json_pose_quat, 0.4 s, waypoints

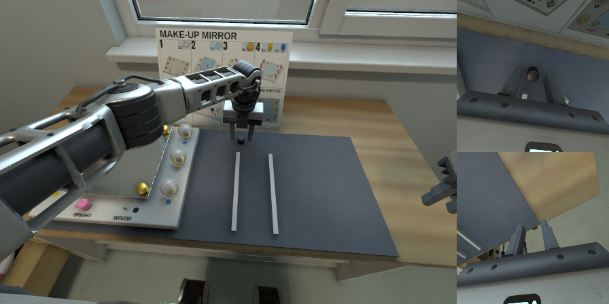R 301 -384 156, 0 0 -100, -30 -95 0, 30. L 552 -1 37, 0 0 -100, -2 -100 0, 44. Base. Head 5 52. Camera 115 6 508, 61 5 -79, 8 -100 0
{"right": {"position": [0.301, -0.384, 0.156], "rotation": [0.001, 0.989, -0.150, 0.000], "gripper": 0.030}, "left": {"position": [0.552, -0.001, 0.037], "rotation": [0.000, 1.000, -0.012, -0.002], "gripper": 0.044}, "base": [0.000, 0.000, 0.000], "head": [0.079, 0.907]}

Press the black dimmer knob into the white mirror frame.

{"left": {"position": [0.552, -0.001, 0.026], "rotation": [0.000, 1.000, -0.012, -0.001]}}
